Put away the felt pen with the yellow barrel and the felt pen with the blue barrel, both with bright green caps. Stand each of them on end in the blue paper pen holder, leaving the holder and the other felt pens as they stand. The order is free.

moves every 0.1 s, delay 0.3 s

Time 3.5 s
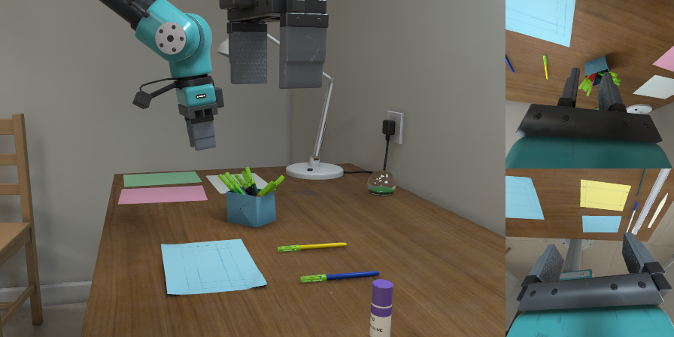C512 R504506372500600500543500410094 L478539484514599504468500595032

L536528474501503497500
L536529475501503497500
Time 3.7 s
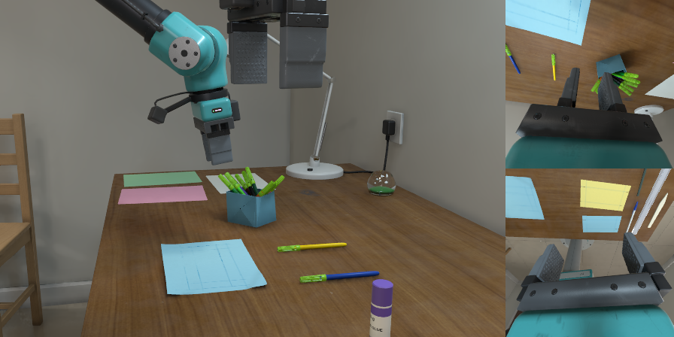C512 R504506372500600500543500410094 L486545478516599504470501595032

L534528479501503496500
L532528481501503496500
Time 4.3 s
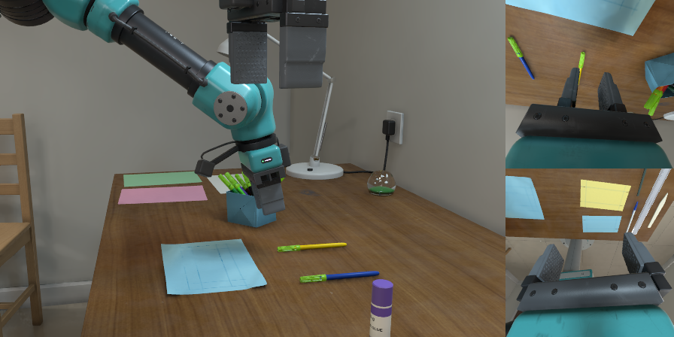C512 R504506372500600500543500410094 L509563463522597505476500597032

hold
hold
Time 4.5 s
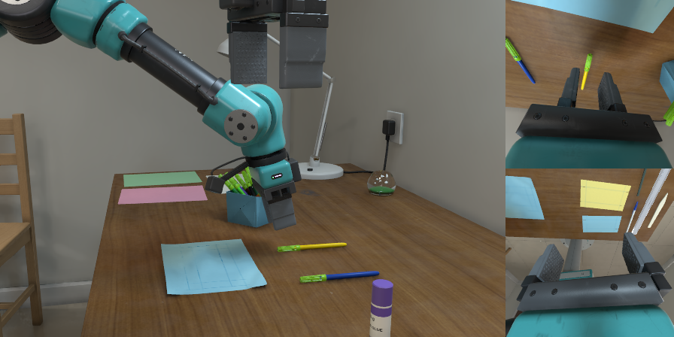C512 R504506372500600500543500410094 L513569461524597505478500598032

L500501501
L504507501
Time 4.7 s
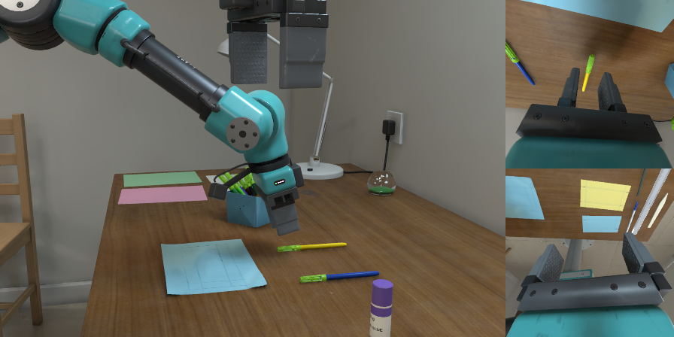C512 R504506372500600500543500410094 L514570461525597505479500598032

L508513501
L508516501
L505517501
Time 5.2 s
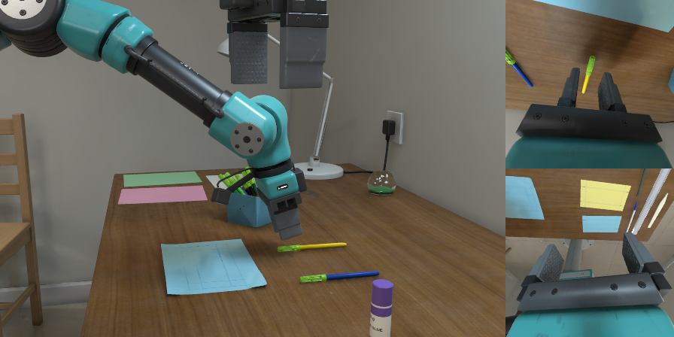C512 R504506372500600500543500410094 L516573462525597505479500598032

L500506500
hold
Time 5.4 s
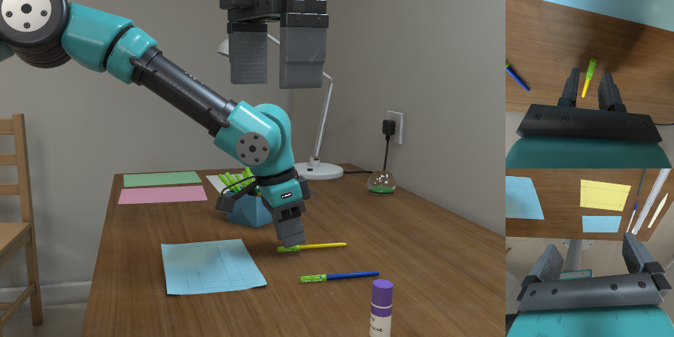C512 R504506372500600500543500410094 L517577462525597505479500598032

hold
L500503499
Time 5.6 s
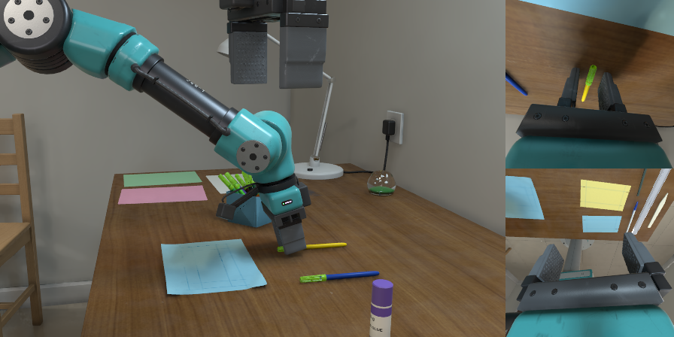C512 R504506372500600500543500410094 L517579462525597505479500598032

L500504499
hold
hold
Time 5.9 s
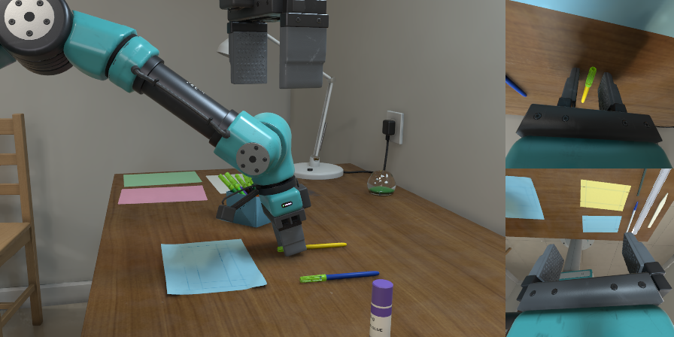C512 R504506372500600500543500410094 L517579462525597505479500598032

L500502500
L500500500500500500468
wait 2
L500500500
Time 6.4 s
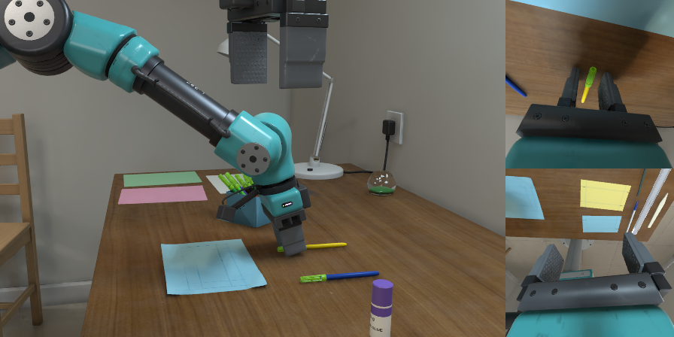C512 R504506372500600500543500410094 L517579462525597505479500598032

hold
hold
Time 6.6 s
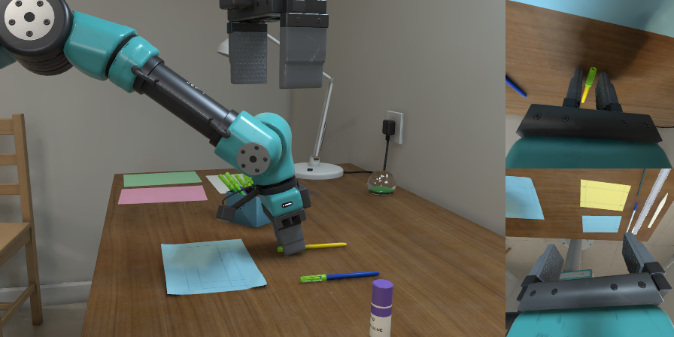C512 R504506372500600500543500410094 L517579462525597505479500598019

L500498500
L499486500497496501500
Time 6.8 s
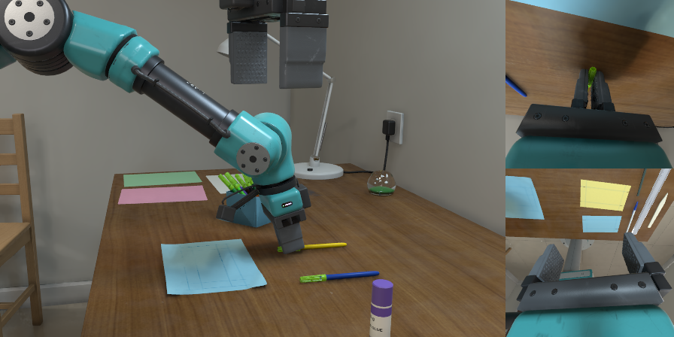C512 R504506372500600500543500410094 L517579462525597505479500598009

L499474501494492502500
L498469502491489504500
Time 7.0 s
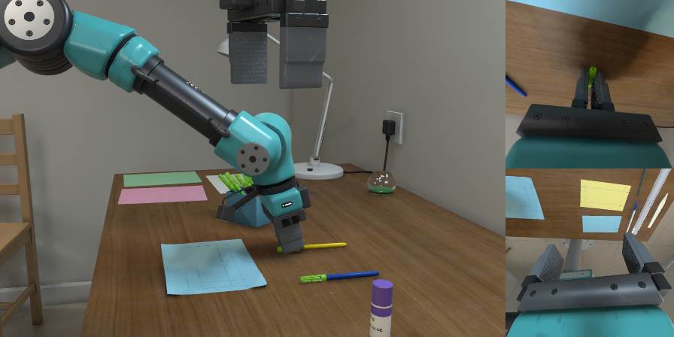C512 R504506372500600500543500410094 L517579462525597505479500598009

L496471503489487505500
L495472505488485505500
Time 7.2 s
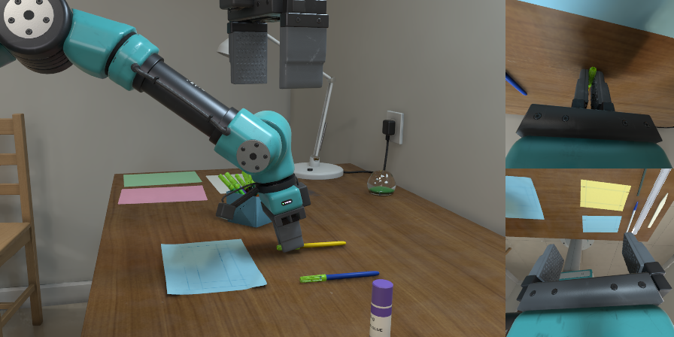C512 R504506372500600500543500410094 L517577462524597504476502597008

L494474507489485505500
L494475508489486505500
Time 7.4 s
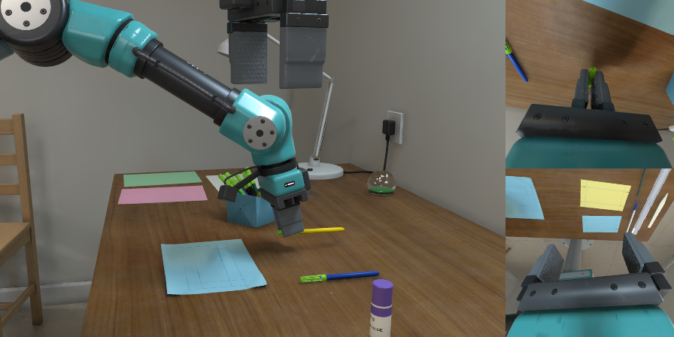C512 R504506372500600500543500410094 L516571462522598500468507595008

L493475509488485505500
L493478510488485505500
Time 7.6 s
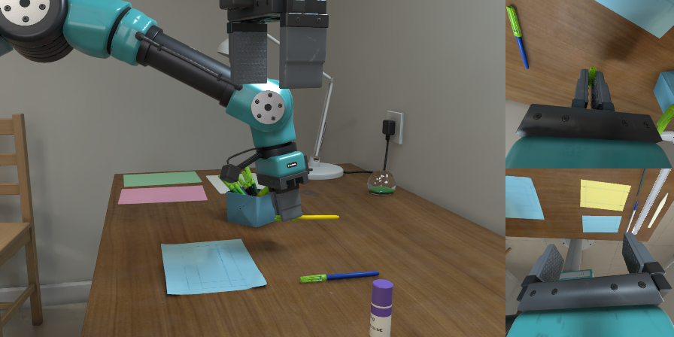C512 R504506372500600500543500410094 L515564463519598493457514589008

L492478512488485505500
L492479512489486504500
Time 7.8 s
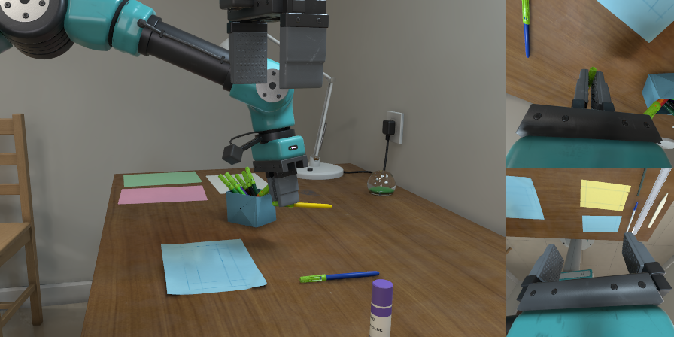C512 R504506372500600500543500410094 L514559465516598487447519583008

L492480512489486504500
L491482513488485505500
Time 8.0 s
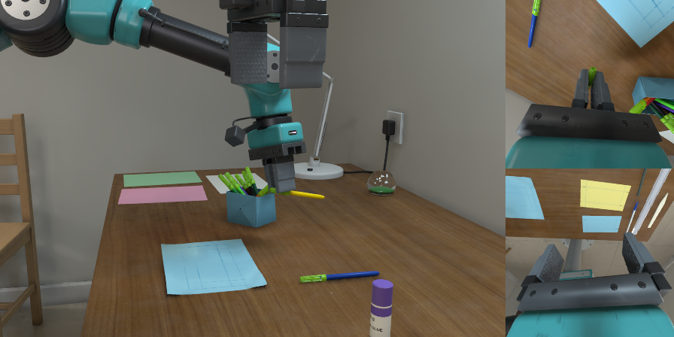C512 R504506372500600500543500410094 L512554467515597480438525574008

L491483513488485505500
L491484514488485505500
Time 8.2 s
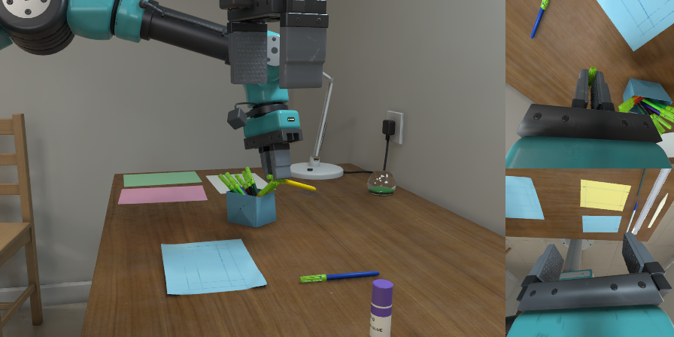C512 R504506372500600500543500410094 L510549470514595474429528565008

L491487513488486505500
L491489513489486504500
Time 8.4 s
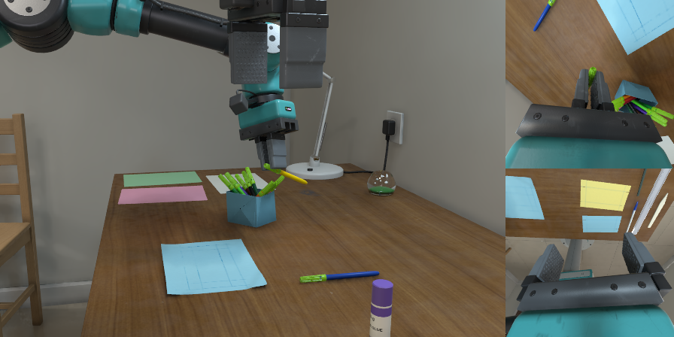C512 R504506372500600500543500410094 L508545472514593467421531554008

L492489514489485504500
L492490513488485505500
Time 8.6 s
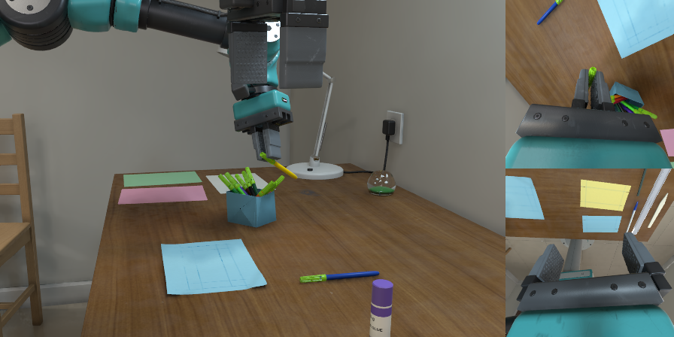C512 R504506372500600500543500410094 L506541475515590460415532541008

L492493512488486505500
L493494511488486504500
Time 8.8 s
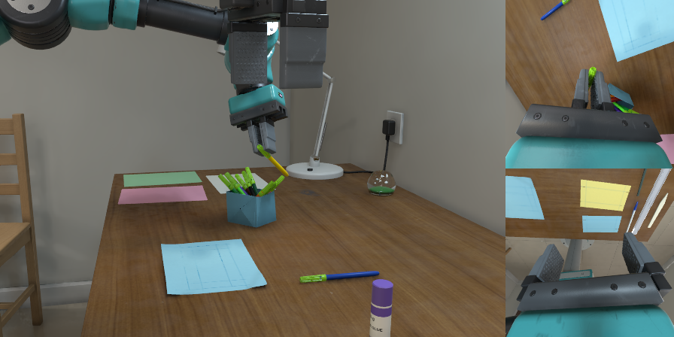C512 R504506372500600500543500410094 L505539478517587454410532529008

L494496511489485504500
L494499511489485505500
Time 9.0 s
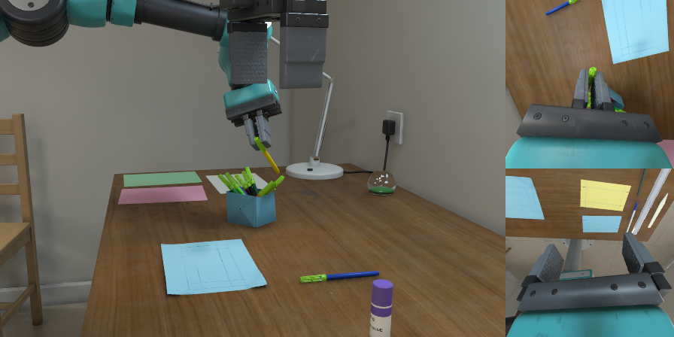C512 R504506372500600500543500410094 L503537481519584449406531515008

L495500510488486505500
L496502508488485505500
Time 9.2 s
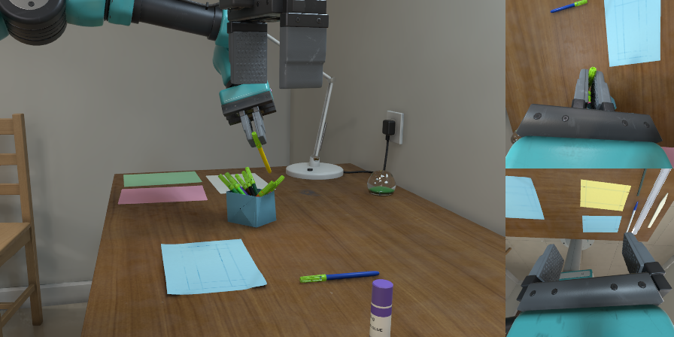C512 R504506372500600500543500410094 L501535483522580444404529503008

L496503507489485504500
L497506506489485504500
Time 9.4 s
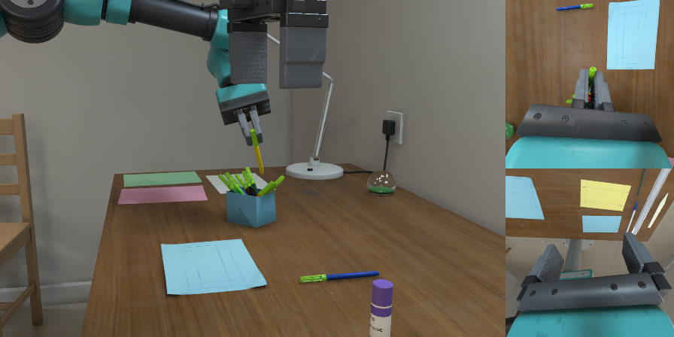C512 R504506372500600500543500410094 L500535486526576440404525489008

L498507505489486504500
L499505503493492503500
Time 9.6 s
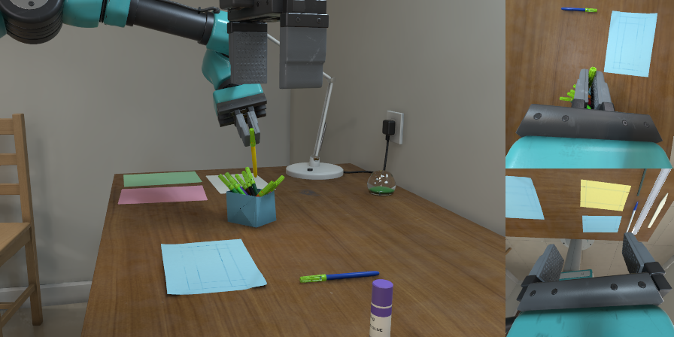C512 R504506372500600500543500410094 L499535488530571436405519477008

hold
hold
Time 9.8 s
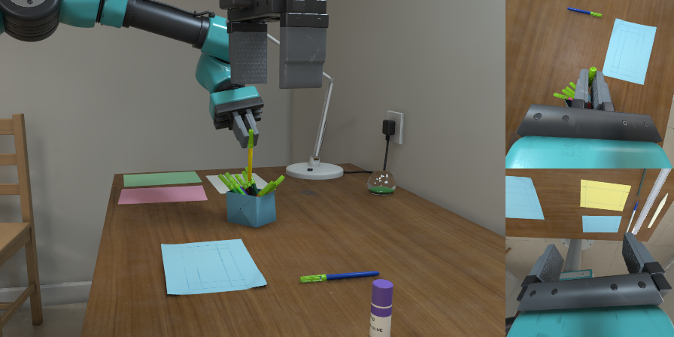C512 R504506372500600500543500410094 L498537489536566434408514464008

hold
L498509506
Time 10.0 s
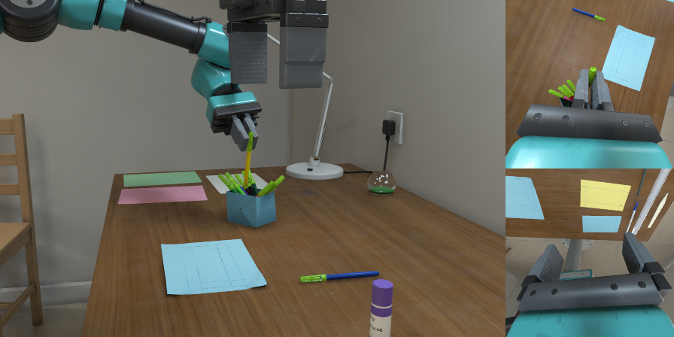C512 R504506372500600500543500410094 L498538490539563433410510457008

L495518511
L494522513
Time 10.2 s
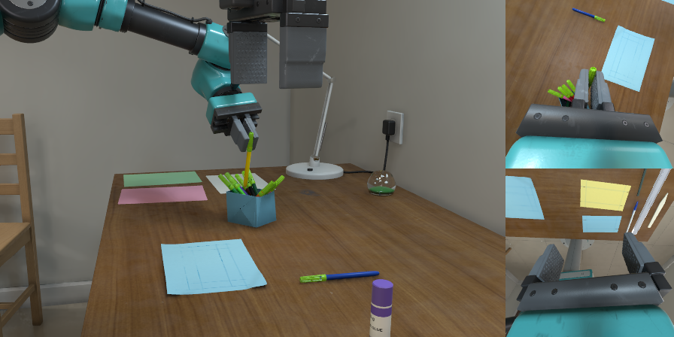C512 R504506372500600500543500410094 L498538490539563433410509457008

L494521511
L495520509
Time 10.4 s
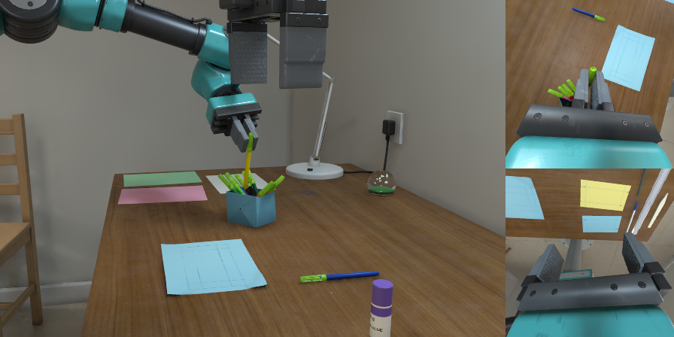C512 R504506372500600500543500410094 L498539491538563433410509457008

L496517509
L496514507
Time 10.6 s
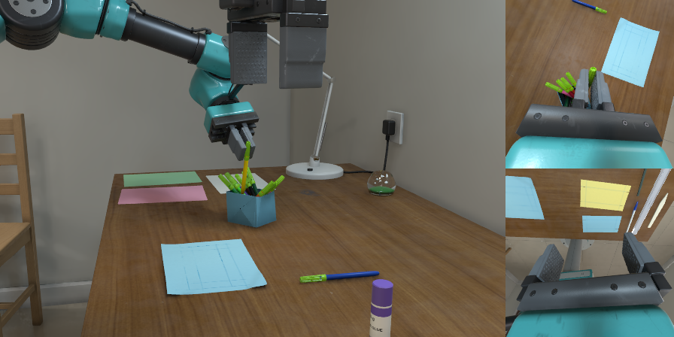C512 R504506372500600500543500410094 L496544494539563433410509457008

L497512506
L498506503
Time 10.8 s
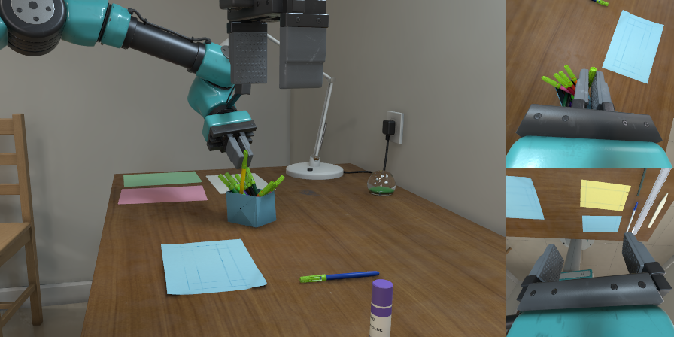C512 R504506372500600500543500410094 L495549496539563433410509457008

L499502501500500500512
hold
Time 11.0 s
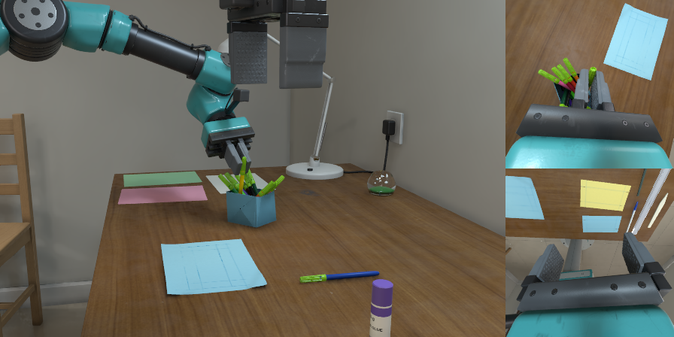C512 R504506372500600500543500410094 L494552497538563433410509457008

hold
hold
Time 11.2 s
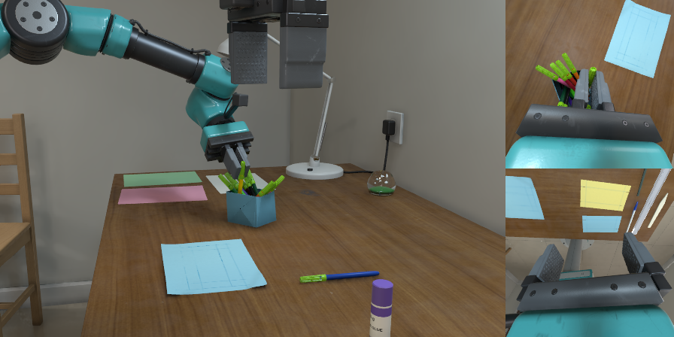C512 R504506372500600500543500410094 L494554498538563433410509457008

hold
hold
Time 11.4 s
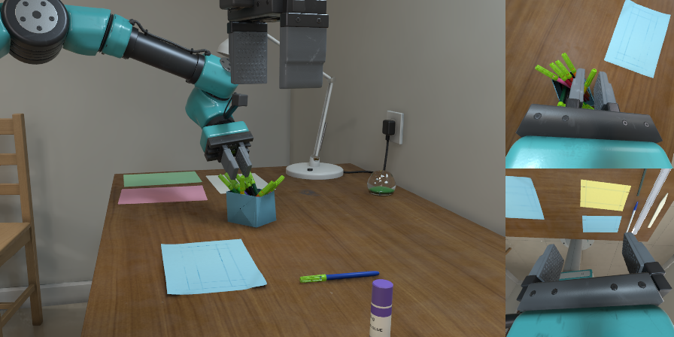C512 R504506372500600500543500410094 L494553498539563433410509457021

R503513514501503496460 L497487505
R505526529503506492460 L492473511
R506533538503506492460 L486465518
